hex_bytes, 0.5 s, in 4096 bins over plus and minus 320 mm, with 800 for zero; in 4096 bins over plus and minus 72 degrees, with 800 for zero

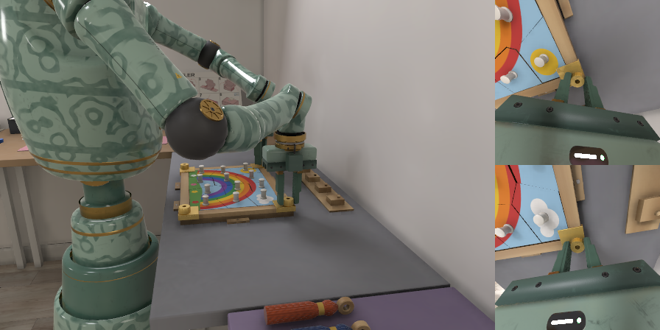R 88 316 778, -1 100 0, 98 1 20, 25. L 36 315 1095, 0 100 -1, 42 1 91, 25. Base. Camera 357, 0 29 96, 100 1 0

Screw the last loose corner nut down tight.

8067FE802800801E3AFFF800800800800800800FF1800800800
